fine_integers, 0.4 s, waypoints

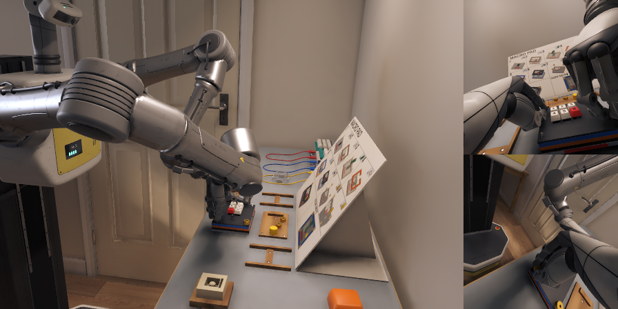R 528 -68 46, -1 -1 -100, -48 88 -1, 5, tips 17 39 134, 27 61 136, 7 60 135, -11 46 60. L 575 47 36, 57 -29 -77, -82 -21 -53, 0, tips 19 -52 129, 25 -62 135, 7 -64 135, -11 -45 64. Base. Camera 707 -917 481, -16 94 -30, 98 17 2
52760,-6830,4633,7684,-30374,115,503,1667,3917,13413,2682,6109,13625,692,5971,13491,-1072,4614,5985,57539,4739,3575,-21037,18603,-9813,0,1924,-5224,12945,2525,-6219,13525,740,-6415,13482,-1067,-4470,6439,0,0,0

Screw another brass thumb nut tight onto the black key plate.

52831,-6818,4462,13415,-28357,-9,748,1664,3800,13417,2612,6166,13630,673,6065,13488,-1076,4613,6054,57544,4636,2815,-21154,18711,-9679,0,1673,-4380,13265,2466,-5925,13431,701,-5991,13410,-1068,-4472,6430,0,-4,0
